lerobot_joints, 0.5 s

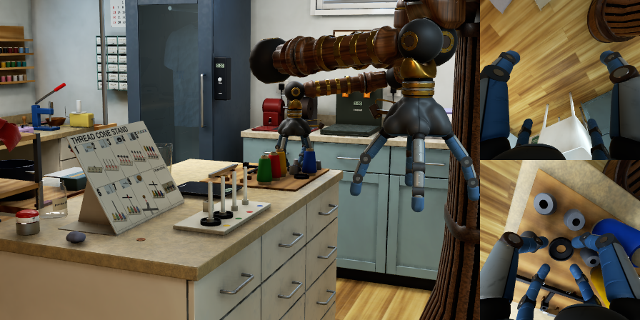R joints 91 74 -100 101 73 -83 -47, 521 -617 907, -1 1 -100, 50 87 0, 70, tips 0 -45 179, 44 0 178, 0 45 179, -45 0 178. L joints 27 84 86 119 -87 -96 -55, 150 746 1099, 0 0 -100, 0 -100 0, 195, tips 0 110 179, 110 0 179, 0 -110 179, -110 0 179. Torso joints 404. Base. Camera 248 2052 1376, 18 -97 -17, -98 -18 0
{"right_j1.pos": 91.2, "right_j2.pos": 74.2, "right_j3.pos": -100.4, "right_j4.pos": 101.4, "right_j5.pos": 72.7, "right_j6.pos": -83.5, "right_j7.pos": -47.3, "right_grip.pos": 36, "right_thumb_x.pos": 0.0, "right_thumb_y.pos": -45.0, "right_thumb_z.pos": 178.7, "right_index_x.pos": 44.5, "right_index_y.pos": 0.4, "right_index_z.pos": 178.3, "right_middle_x.pos": -0.5, "right_middle_y.pos": 44.9, "right_middle_z.pos": 178.8, "right_ring_x.pos": -44.7, "right_ring_y.pos": 0.0, "right_ring_z.pos": 178.4, "left_j1.pos": 26.7, "left_j2.pos": 84.1, "left_j3.pos": 86.0, "left_j4.pos": 118.9, "left_j5.pos": -86.7, "left_j6.pos": -96.4, "left_j7.pos": -55.2, "left_grip.pos": 100, "left_thumb_x.pos": 0.0, "left_thumb_y.pos": 109.7, "left_thumb_z.pos": 178.9, "left_index_x.pos": 109.8, "left_index_y.pos": 0.0, "left_index_z.pos": 178.8, "left_middle_x.pos": 0.0, "left_middle_y.pos": -109.8, "left_middle_z.pos": 178.8, "left_ring_x.pos": -109.8, "left_ring_y.pos": 0.0, "left_ring_z.pos": 178.8, "t1.pos": 403.8, "forward.pos": 0.0, "left.pos": 0.0, "turn_left.pos": 0.0}

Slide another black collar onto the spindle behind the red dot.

{"right_j1.pos": 91.2, "right_j2.pos": 72.5, "right_j3.pos": -101.7, "right_j4.pos": 100.4, "right_j5.pos": 70.4, "right_j6.pos": -81.9, "right_j7.pos": -47.6, "right_grip.pos": 35, "right_thumb_x.pos": 0.0, "right_thumb_y.pos": -43.0, "right_thumb_z.pos": 178.6, "right_index_x.pos": 42.6, "right_index_y.pos": 0.4, "right_index_z.pos": 178.3, "right_middle_x.pos": -0.5, "right_middle_y.pos": 43.0, "right_middle_z.pos": 178.7, "right_ring_x.pos": -42.7, "right_ring_y.pos": 0.0, "right_ring_z.pos": 178.4, "left_j1.pos": 26.6, "left_j2.pos": 84.1, "left_j3.pos": 85.9, "left_j4.pos": 118.9, "left_j5.pos": -86.7, "left_j6.pos": -96.4, "left_j7.pos": -55.1, "left_grip.pos": 100, "left_thumb_x.pos": 0.0, "left_thumb_y.pos": 109.7, "left_thumb_z.pos": 178.9, "left_index_x.pos": 109.8, "left_index_y.pos": 0.0, "left_index_z.pos": 178.8, "left_middle_x.pos": 0.0, "left_middle_y.pos": -109.8, "left_middle_z.pos": 178.8, "left_ring_x.pos": -109.8, "left_ring_y.pos": 0.0, "left_ring_z.pos": 178.8, "t1.pos": 403.8, "forward.pos": -0.1, "left.pos": -0.1, "turn_left.pos": 0.0}
